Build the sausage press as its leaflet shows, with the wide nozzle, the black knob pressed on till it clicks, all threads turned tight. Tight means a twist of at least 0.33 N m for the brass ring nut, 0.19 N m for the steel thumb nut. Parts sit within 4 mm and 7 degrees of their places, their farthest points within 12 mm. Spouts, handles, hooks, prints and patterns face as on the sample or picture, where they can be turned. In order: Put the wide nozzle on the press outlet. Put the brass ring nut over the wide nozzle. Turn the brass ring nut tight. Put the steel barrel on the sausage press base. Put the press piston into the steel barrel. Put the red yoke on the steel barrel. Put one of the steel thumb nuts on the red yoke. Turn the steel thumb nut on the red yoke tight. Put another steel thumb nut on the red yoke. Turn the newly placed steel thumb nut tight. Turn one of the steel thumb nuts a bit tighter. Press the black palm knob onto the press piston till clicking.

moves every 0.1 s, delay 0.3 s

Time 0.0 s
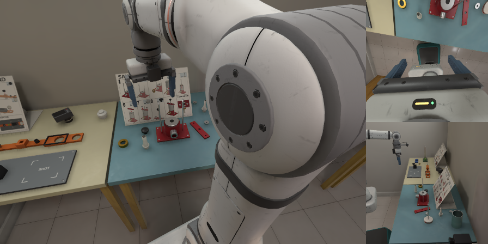C543 R484576360500600500590500543110e524516277

hold
R500497500
R500491500e500491500
R500483500e500482500
R500476500e500477500
R500473500e500478500
R500474500e500479500
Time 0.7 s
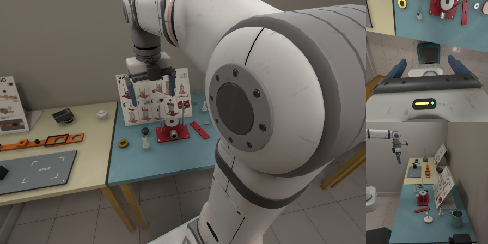C543 R484576360500600500590500543110e524516277

R500478500e500479500
R500480500e500479500
R500480500e500479500
R500481500e500479500
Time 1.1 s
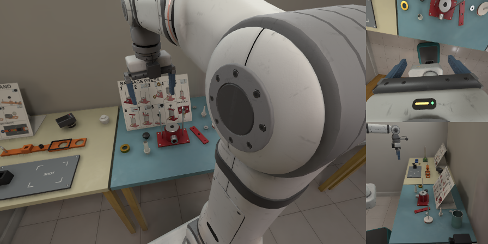C543 R484574360500600500590500543110e524516277

R500486500e500479500
R500493500e500487500
hold
hold
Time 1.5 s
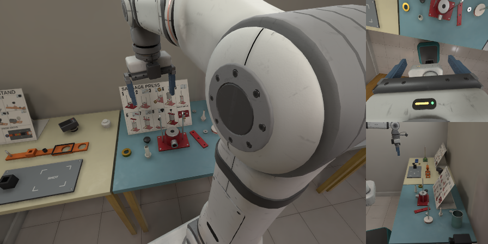C543 R484576360500600500590500543110e524516277

hold
hold
B499500500
B493500500
B481500500
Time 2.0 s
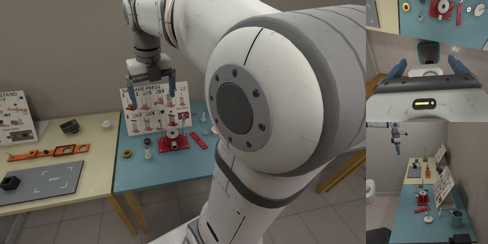C543 R484576360500600500590500543110e524516277

B469500500
B462500500
B461500500
B465500500
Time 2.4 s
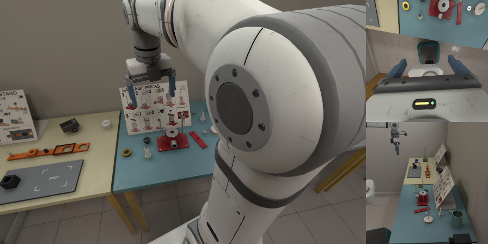C543 R484576360500600500590500543110e525516274

B474500500
B486500500
R499501502
hold
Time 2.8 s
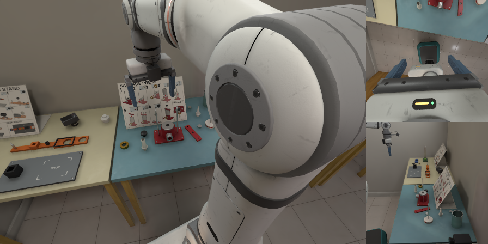C543 R484576360500600500590500543110e524516276

hold
hold
R498507503497500499460
R494516508494500497460
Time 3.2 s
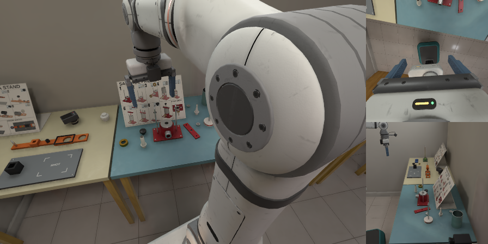C543 R484576360500600500590500543110e524516277

R490527514491500495460
R487535518488500494460
R486542521486500494460
R484545523486500494466
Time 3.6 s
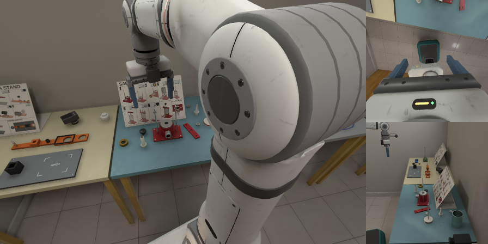C543 R482581362503600495590500543094e520516285

R484546523487500494500
R484545523488499494500
R484545523489499494500
R484545524490500495500
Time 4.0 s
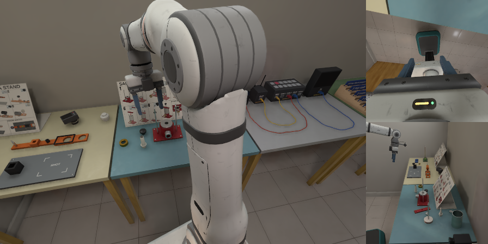C543 R476598371512596475590500543058e508522308

R483545524492500496500
R483545524493500496500
R483545524493500496500
R484545525494500497500
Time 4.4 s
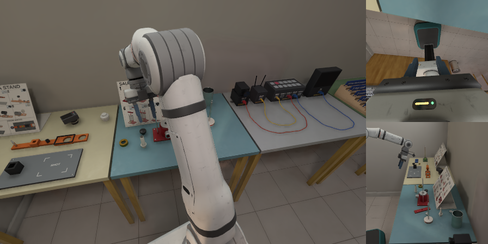C543 R469617381519589460590500544047e496535330

R484545525495500498500
R483545525497501498500
R483545525498501499500
R484543524499500500500
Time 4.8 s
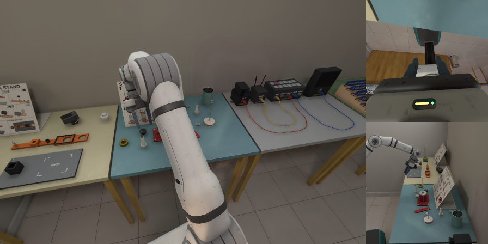C543 R462636392524584451590500544047e487554346

R487536519
R490527514500500500500
R493517510
R496511507
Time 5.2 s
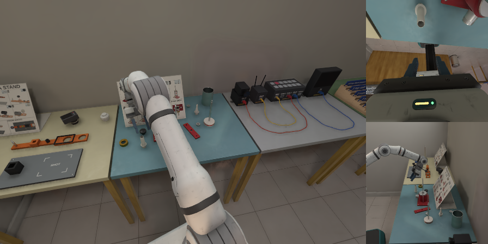C543 R455654402525582448590500543047e480575357

R498505503
hold
hold
hold
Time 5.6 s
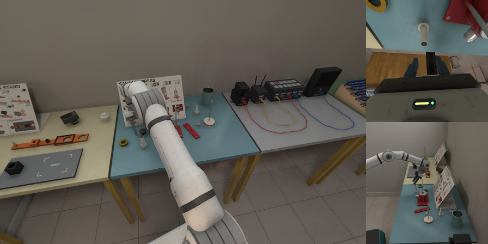C543 R453661406525582448590500543047e479583360

hold
R498511502
R496524504
R496536504
R497538502
